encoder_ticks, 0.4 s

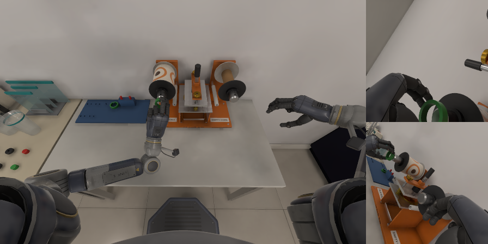R joints 90 49 -54 94 104 -88 -56, 419 -354 262, 30 36 -88, 57 67 47, 60, tips 15 9 124, 24 84 125, 6 84 125, -10 40 66, -22 39 60. L joints 57 43 -128 97 -103 -76 95, 492 90 250, 99 12 6, 0 43 -90, 45, tips 15 -15 124, 24 -76 125, 6 -75 125, -10 -43 56, -22 -42 51. Torso joints 579. Base. Head 0 54. Camera 105 -1 670, 58 0 -81, 0 -100 0
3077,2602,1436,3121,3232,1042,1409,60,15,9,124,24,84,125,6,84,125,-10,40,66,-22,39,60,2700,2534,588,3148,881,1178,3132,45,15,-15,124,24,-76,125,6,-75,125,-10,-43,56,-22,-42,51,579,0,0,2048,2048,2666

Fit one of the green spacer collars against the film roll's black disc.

3077,2602,1436,3121,3232,1042,1409,60,15,9,124,24,84,125,6,85,125,-10,40,65,-22,39,60,2678,2545,625,3124,893,1197,3159,30,16,-33,121,23,-66,123,6,-65,123,-10,-43,56,-22,-42,51,579,0,0,2048,2048,2666
